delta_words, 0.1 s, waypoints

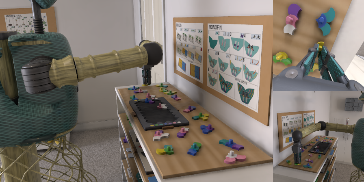R 47 421 1837, 0 100 0, -19 0 98, 12. Base. Camera 479, -1 26 97, 100 5 0

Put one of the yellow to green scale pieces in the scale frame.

R up 20 near 9 cw 1 close 12 B500500501
